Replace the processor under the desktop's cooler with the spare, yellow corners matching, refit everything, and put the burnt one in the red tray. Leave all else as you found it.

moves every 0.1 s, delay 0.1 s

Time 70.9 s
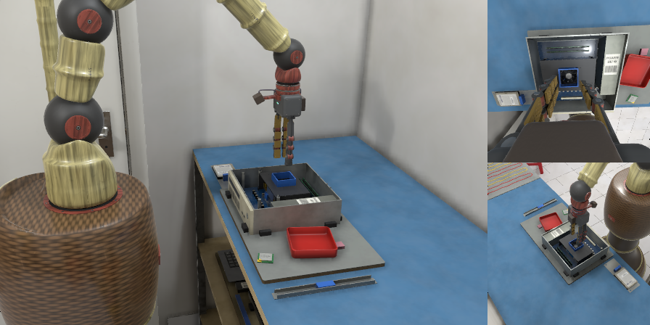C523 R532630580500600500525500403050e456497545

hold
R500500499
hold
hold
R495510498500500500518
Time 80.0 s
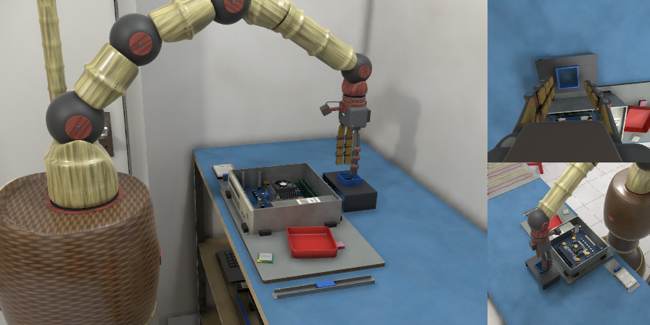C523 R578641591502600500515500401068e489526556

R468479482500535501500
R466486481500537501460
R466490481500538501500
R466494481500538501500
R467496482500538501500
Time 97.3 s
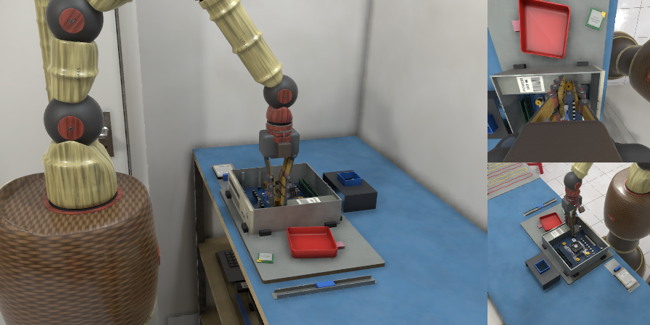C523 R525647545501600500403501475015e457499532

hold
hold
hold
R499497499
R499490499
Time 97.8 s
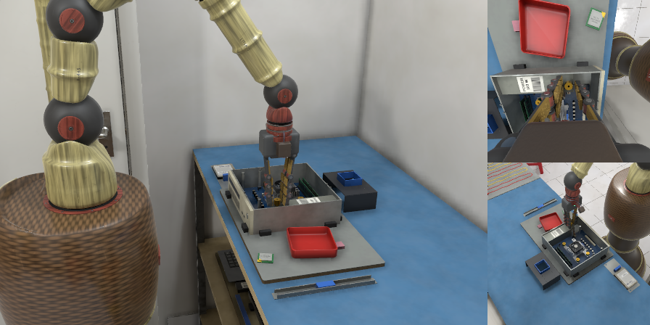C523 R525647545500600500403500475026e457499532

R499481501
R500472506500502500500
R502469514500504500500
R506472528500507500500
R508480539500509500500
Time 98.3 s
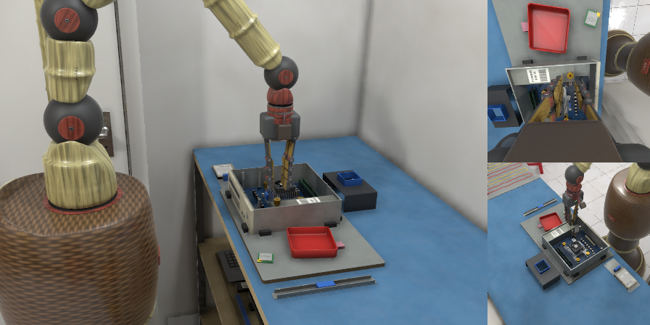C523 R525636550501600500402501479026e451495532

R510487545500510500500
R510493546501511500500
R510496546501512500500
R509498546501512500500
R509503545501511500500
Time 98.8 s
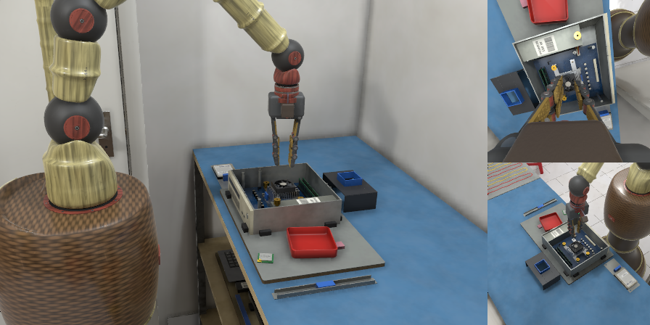C523 R531631575501600499400501500026e453496542

R509510543501510500500
R507521536501509500500
R505531528501507499500
R503535515501504499500
R501531505
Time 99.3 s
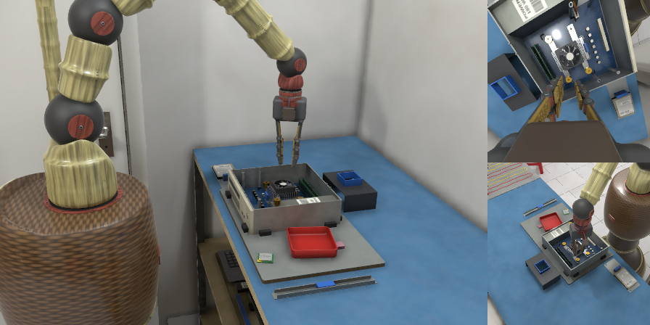C523 R535642595500600499401500516026e462505554

R499521500
R498511499
R499505499
R499503498
hold
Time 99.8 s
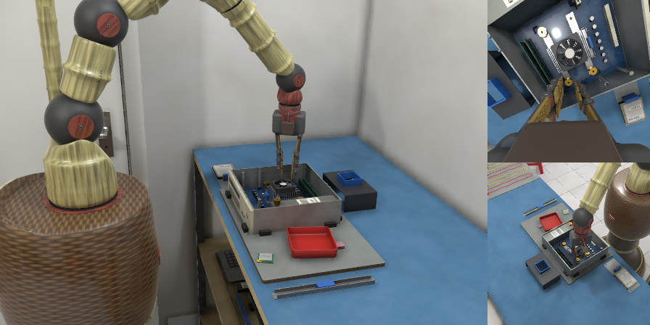C523 R535651596501600500401501516026e467510557

R500499499500501500500
R500498499
hold
R499499499
R499505499
R499511499501500500500
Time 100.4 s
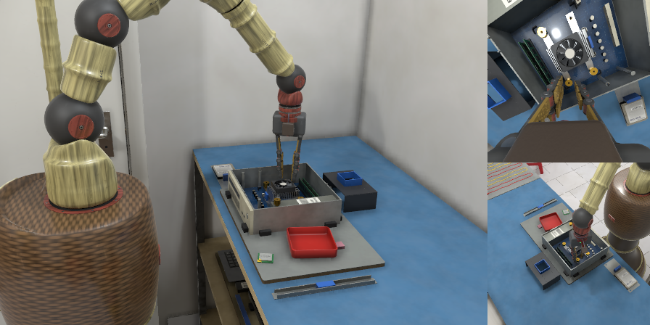C523 R535652596501600500401501517026e467511558

R499511499
R500507499
R499503499
hold
hold
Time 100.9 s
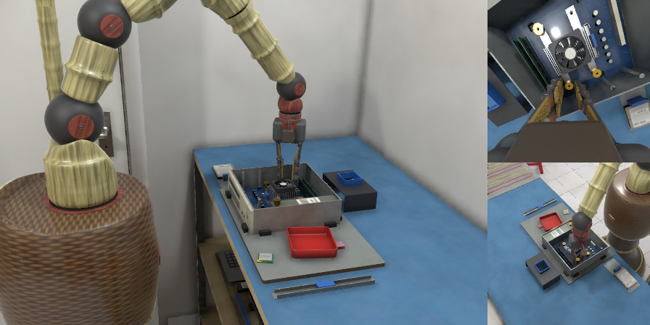C523 R535657596501600500401500517026e469513559

R499498499500500500482
hold
hold
hold
hold
hold
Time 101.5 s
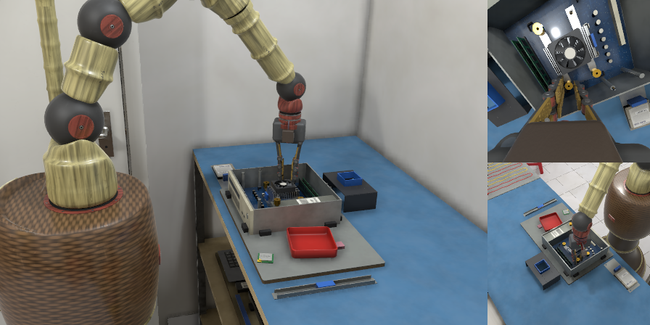C523 R535657596500600500401500517018e469513559

hold
hold
hold
hold
R500498498500494500500
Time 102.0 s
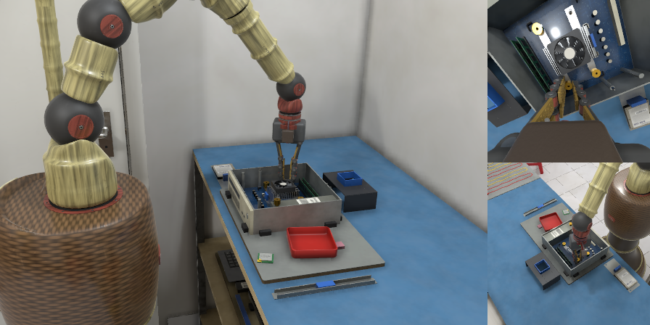C523 R535657596500600500401500517015e469513559

R500498498500475500500
R500498499500455500500
R500498499500446500500
R500498499500450500500
R500498499500469500500
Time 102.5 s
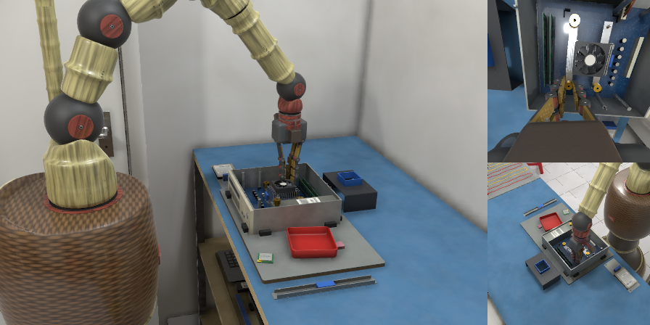C523 R535657596500600500411500455014e470513559

hold
hold
R500498499500500500510
R500498499500500500505
hold
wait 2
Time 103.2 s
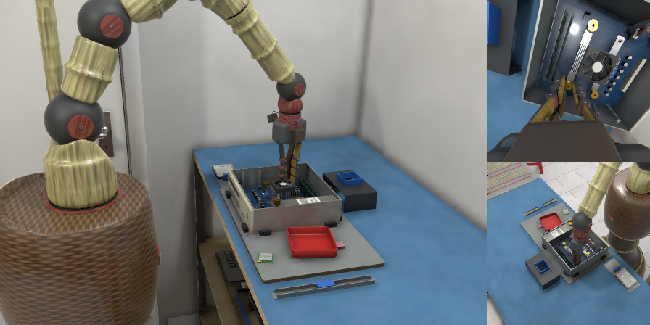C523 R535657596500600500420500440015e470514559

hold
hold
R498498499501513500500
R498498499501535500500
R497498496500536500500
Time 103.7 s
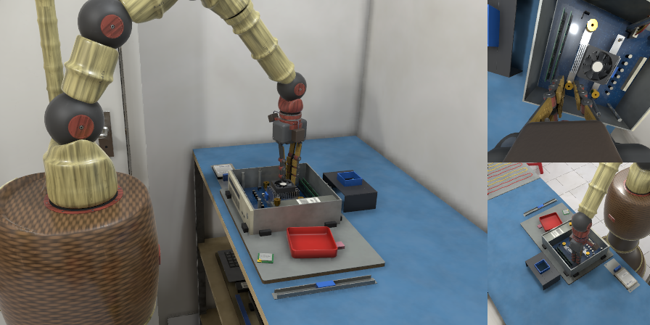C523 R535657596500600500416500446020e470513559

R495499492500518500500
R493499498
R491499510
R495499515
R503499511
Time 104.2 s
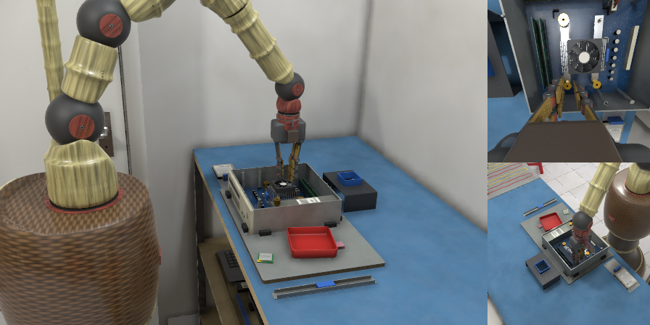C523 R534656597501600501403501476021e468513559

R509499496
R511499481500500500500
R505498476
R496497484
R489498501
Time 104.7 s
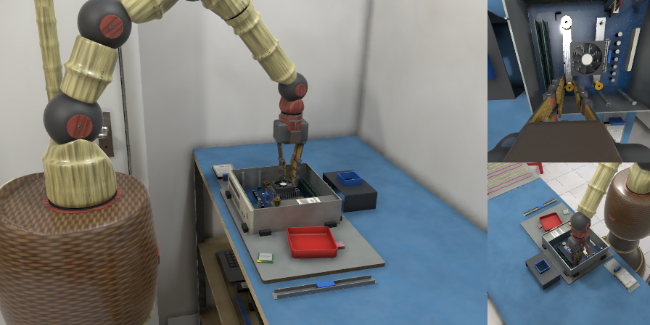C523 R536657595500600500403500476020e470514558

R487499518
R492499521
R503499513
R509499496
R511498480
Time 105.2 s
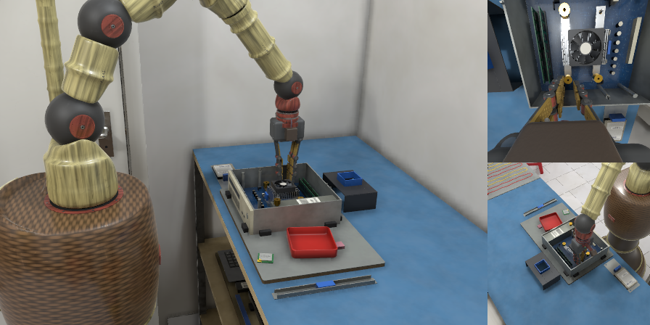C523 R534657600501600500403501476020e469514561

R505498476
R496498484
R489498501
R487498518
R493498521
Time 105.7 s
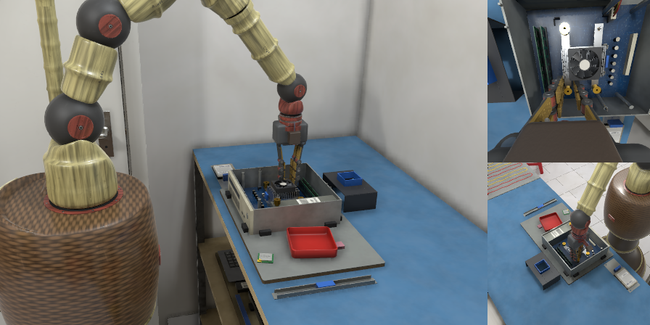C523 R535657594501600501403501476021e469513557

R503499514
R509499497
R511498480
R504498475
R496498483
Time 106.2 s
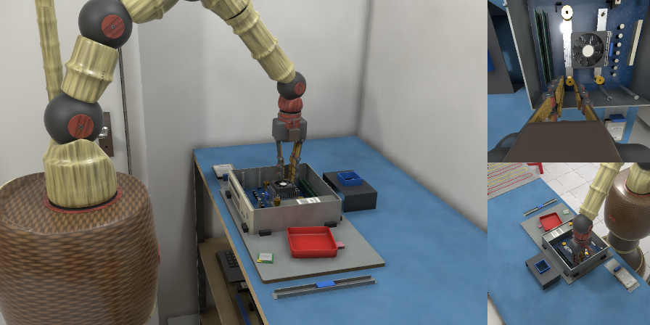C523 R535657597499600500403499476021e470514559

R489498501
R487498519
R492499522
R503499514
R509499496
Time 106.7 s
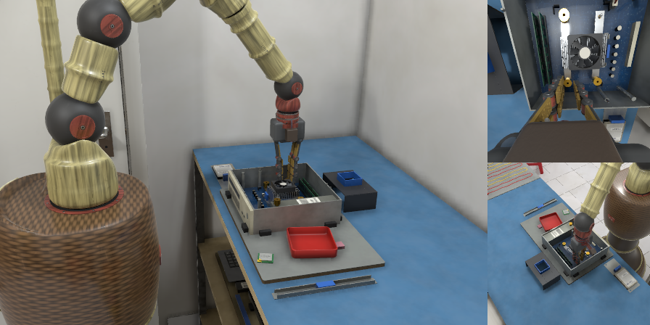C523 R534656599501600500403501476020e468513560

R511498479
R504498475
R496498484
R489498501
R487499519
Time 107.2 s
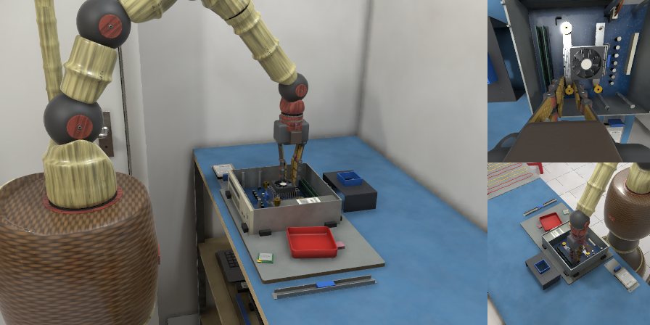C523 R536657593500600501403500476020e470513557

R492499521
R503499514
R509499496
R511498480
R504498475
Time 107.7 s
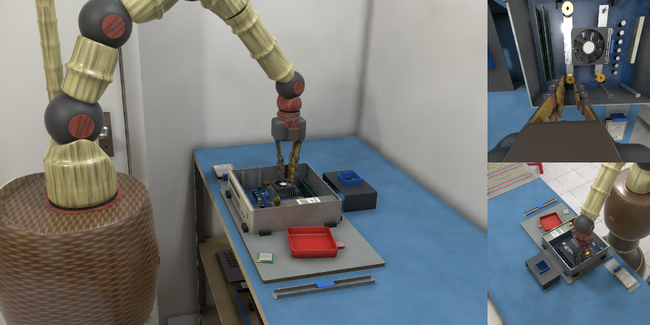C523 R535657600500600500403500476021e470514560

R497498483
R489499501
R487499519
R492499522
R503499514
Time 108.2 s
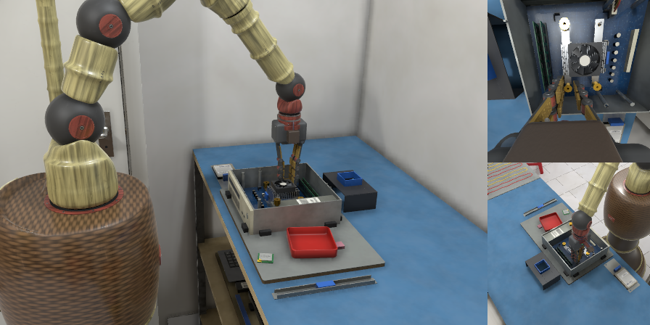C523 R534657596501600501403501476020e468513559

R509499496
R511498479
R504498475
R496498484
R489498501
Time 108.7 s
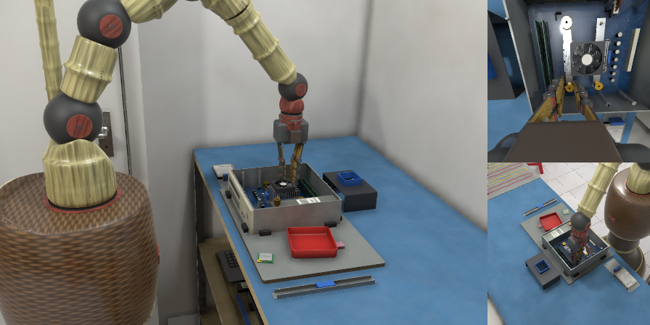C523 R536657594500600501403500476020e470514558

R487498519
R492499521
R503499514
R509499496
R511498480
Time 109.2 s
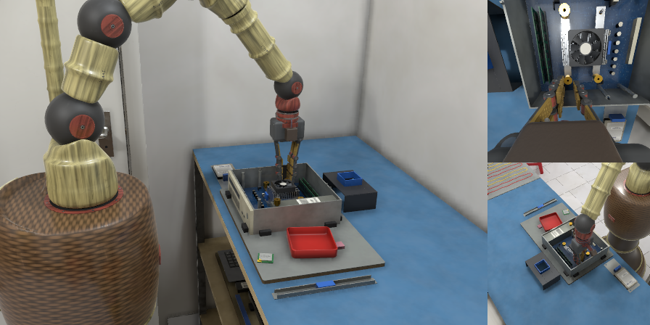C523 R534657600501600500403501476020e469514561

R504498475
R496499484
R489498501
R486498519
R493499521
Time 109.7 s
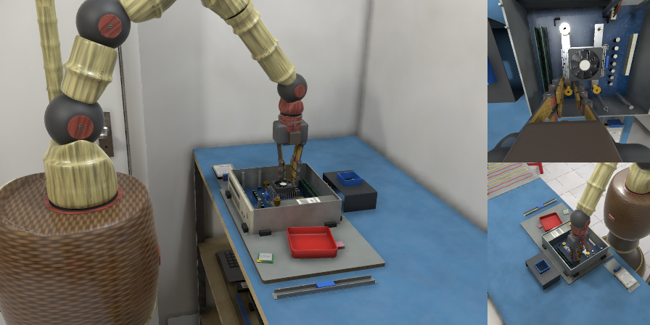C523 R535657594500600501403501476020e469513557

R503499513
R510499496
R511498480
R504499475
R496498484
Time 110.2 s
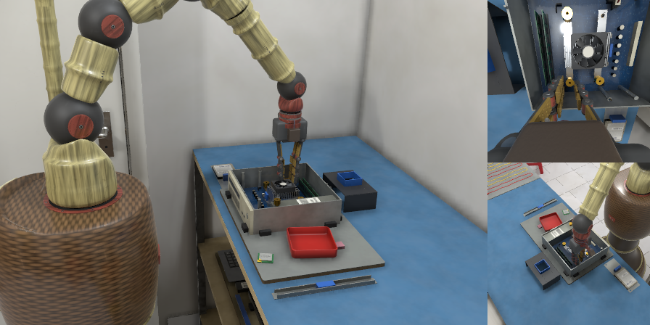C523 R536657597500600500403500476021e470514559

R488498502
R486498519
R492498516
R500499500500500501489
R504499490
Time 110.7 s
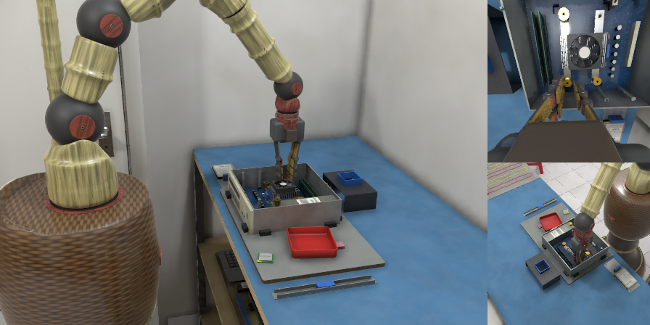C523 R534657598501600500403501476020e468513559

R503498491
R501498497
hold
hold
hold
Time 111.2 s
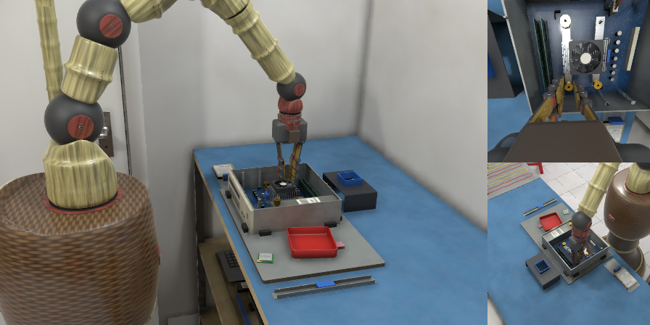C523 R535657596500600501403500476020e469513558

hold
hold
hold
hold
R500497499500495500500
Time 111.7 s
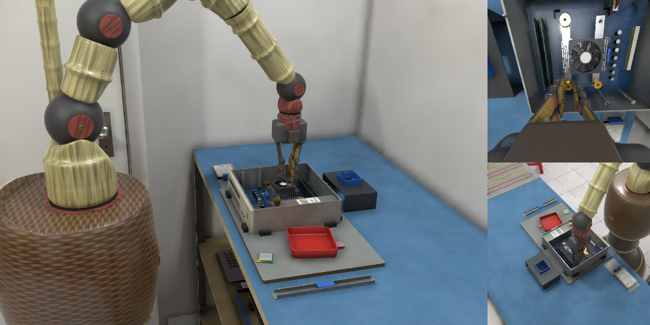C523 R535657596500600501403500476015e469513558

R500496499500487500500
R500495499500482499500
R500494499500481499500
R499493499500486500500
R499494499
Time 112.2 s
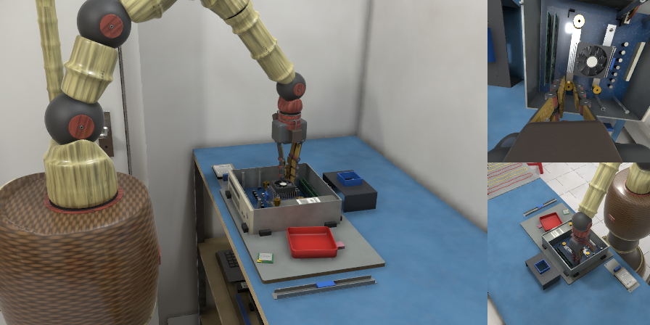C523 R535656596500600500411500455015e469513558

R499498499500498500500
hold
hold
R499497499
R499495499
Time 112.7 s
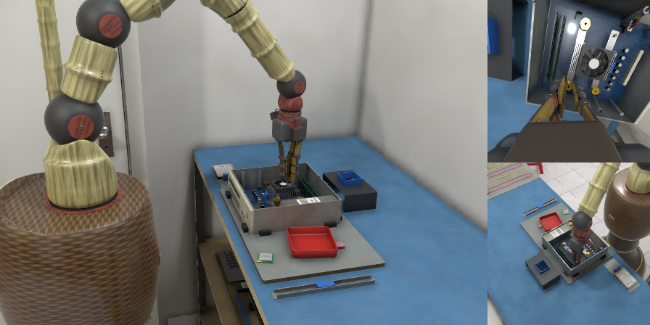C523 R535655596500600500414500449015e469513558

R499491499
R499489498
R499485498
R499482499
R501476496500501500500
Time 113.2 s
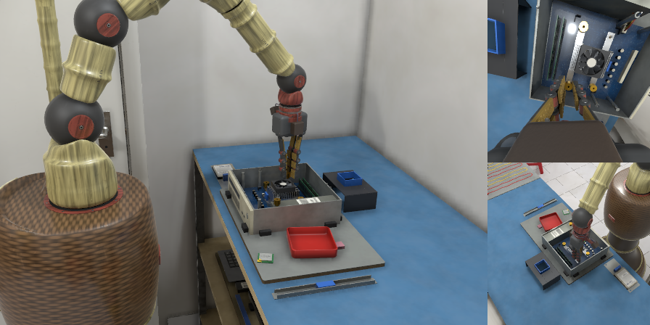C523 R535650596500600500414501449015e467511557

R503470491500502500500
R508469480500504500500
R514475468500506500500
R519485459500507501500
R521493456500508501500
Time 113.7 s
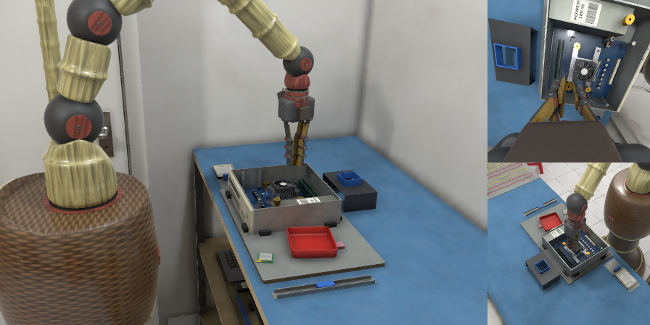C523 R540637586501600501411501455015e463504551

R521499456499508500500
R521500456499508499500
R520502457499508499500
R519507457500508499500
R516514464500507499500
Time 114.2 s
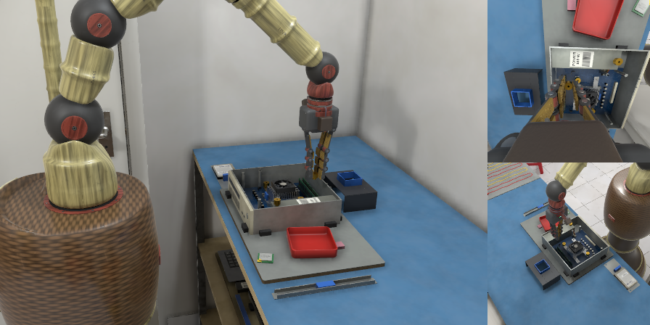C523 R552638563500600501405500469015e469505541

R511521474500505500500
R506520486
R501515495
R499507499499500499500
hold
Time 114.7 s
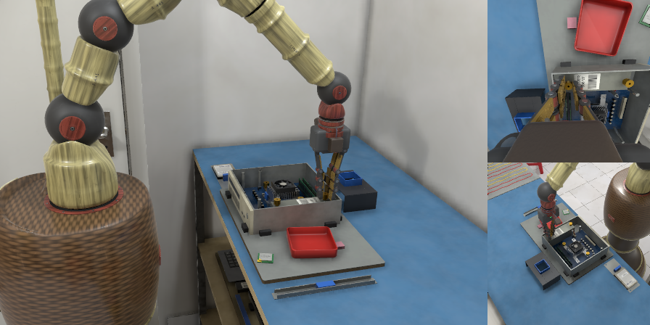C523 R557647554500600501403500475015e476511537

hold
hold
R499501499500500500511
hold
hold
hold
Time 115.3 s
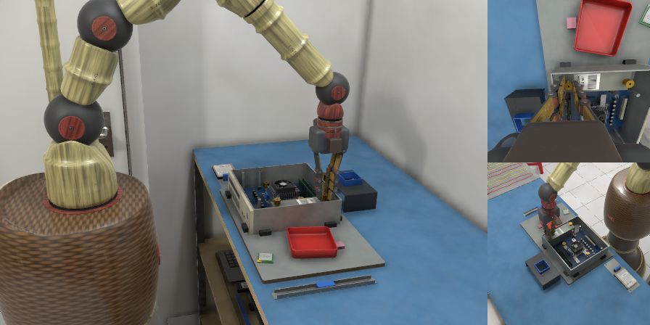C523 R556647554500600500403500475015e476511537

hold
hold
R498497499
R499492499
R499484500
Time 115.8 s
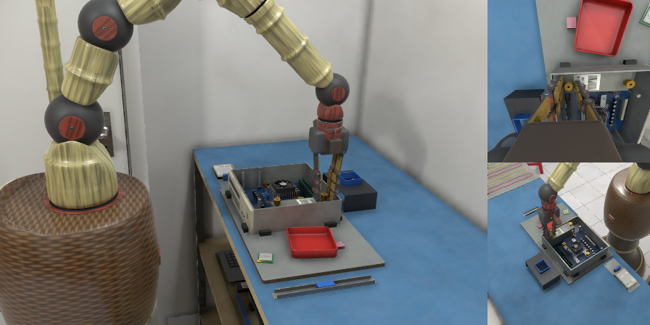C523 R556648554500600500403500475026e476511537

R496477503501503500500
R489473508501508500500
R484478514500513500500
R479488518500516500500
R478500520500518500500
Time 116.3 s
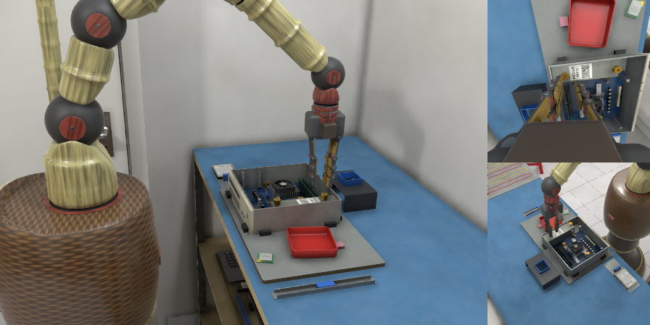C523 R553638557501600501401501486026e470505537

R479509520500518500500
R483520516500515501500
R488529510500510501500
R494526504
R497516500501501500500
